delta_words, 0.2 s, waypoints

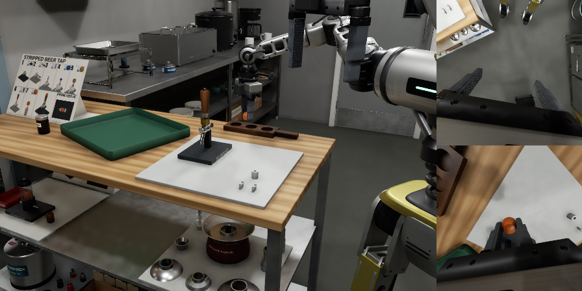R 101 411 1324, 0 100 0, 40 0 -91, 29. L 152 106 583, 0 100 0, 47 0 -88, 110. Base. Camera 1406, 0 37 93, 100 0 0

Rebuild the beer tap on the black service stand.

R left 32 up 47 near 8 ccw 3 close 29 L right 0 B500500500
